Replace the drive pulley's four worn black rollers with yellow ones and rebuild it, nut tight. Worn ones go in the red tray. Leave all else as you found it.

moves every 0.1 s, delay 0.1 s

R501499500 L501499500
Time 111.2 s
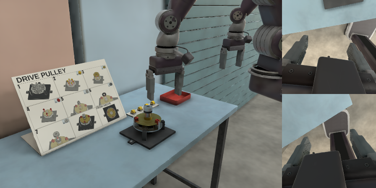C521 R610573512500600500590500544094e655466492 L522574420500600500590501544094e569465427

R501499500 B500503502
B501510506
B502519512
B503529519
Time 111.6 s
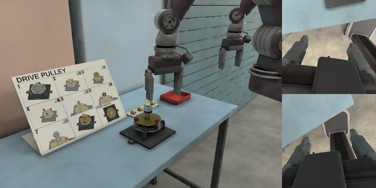C521 R607573510500600500589500545094e652466491 L520573418499600499589501545094e567466426

B504538524
B505546529
B505552533
B505556536
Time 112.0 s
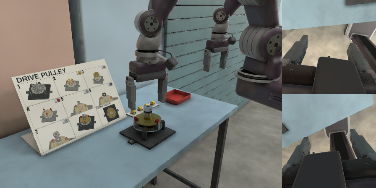C521 R584573499500600500585500552094e633466485 L505574400500600499585501552094e553466413

B505559538
B505561538
B505561538
B505558537
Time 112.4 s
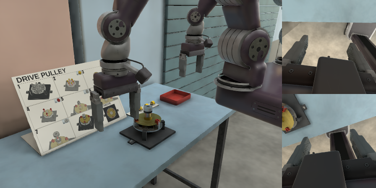C521 R549573476501600500578500563094e597466468 L484574368500600500578500563094e528466385

B505554535
B505551533
B504544528
B504536522
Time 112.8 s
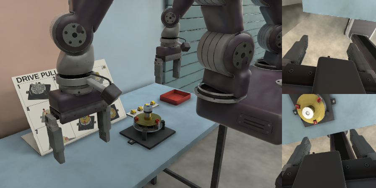C521 R525573457501600500571499570094e574466453 L471574342500600500571500570094e514465364

B503528518
B502517512
B501508505
hold
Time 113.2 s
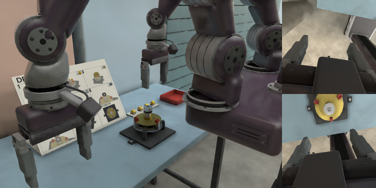C521 R516573448501600500568499573094e566466447 L466574332500600500568500573094e509465356

hold
hold
hold
R509502512500500500493 L506502515500512500500
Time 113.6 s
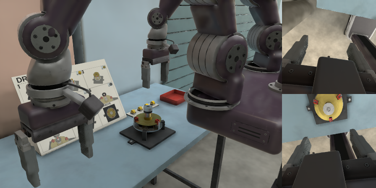C521 R517573449501600500568500573094e565466447 L467574332500600499568500573094e508465355

R521505527500500500483 L513503534500526500493
R530508538 L518503547500534501500
R534509544500500500490 L521503553500539501496
R535509545 L521504554501541500500
